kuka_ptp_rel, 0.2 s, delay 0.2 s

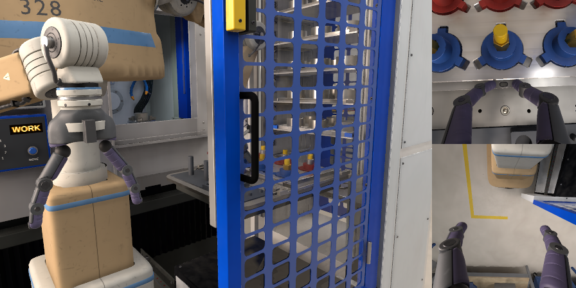R joints 21 -7 -43 93 24 -115 -69, 340 -67 131, 0 0 -100, 0 100 0, 126, tips 0 -74 146, 0 74 147. L joints -17 78 -71 114 1 -64 -95, 21 533 20, 0 46 -89, 100 0 0, 27, tips 0 22 146, 0 -22 146. Torso joints 687. Base. Camera 833 -186 304, -80 58 -17, 59 81 -2

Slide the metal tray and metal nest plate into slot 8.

L: PTP_REL {A1 0.00, A2 0.39, A3 0.01, A4 -5.09, A5 0.23, A6 2.55, A7 0.01}
L: GRIP(28.3)
